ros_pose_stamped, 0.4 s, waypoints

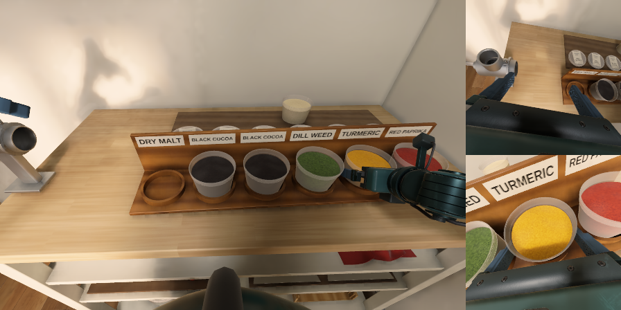R 458 -360 871, 79 -10 -61, -13 -99 0, 110. L 419 381 1090, 70 -10 -71, -14 -99 0, 110. Base. Head -2 41. Camera 114 -3 1246, 75 -3 -66, -4 -100 0
right_pose: {position: {x: 0.4585, y: -0.3597, z: 0.8711}, orientation: {x: 0.895, y: -0.058, z: 0.442, w: 0.030}}
right_gripper: {position: 0.1100}
left_pose: {position: {x: 0.4189, y: 0.3814, z: 1.0902}, orientation: {x: 0.923, y: -0.065, z: 0.379, w: 0.028}}
left_gripper: {position: 0.1100}
base: {forward: 0.0000, left: 0.0000, turn_left: 0.000}
head: {pan: -0.036, tilt: 0.719}

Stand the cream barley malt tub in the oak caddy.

right_pose: {position: {x: 0.4443, y: -0.3525, z: 0.9425}, orientation: {x: 0.895, y: -0.052, z: 0.443, w: 0.027}}
left_pose: {position: {x: 0.4185, y: 0.3815, z: 1.0905}, orientation: {x: 0.922, y: -0.065, z: 0.380, w: 0.028}}
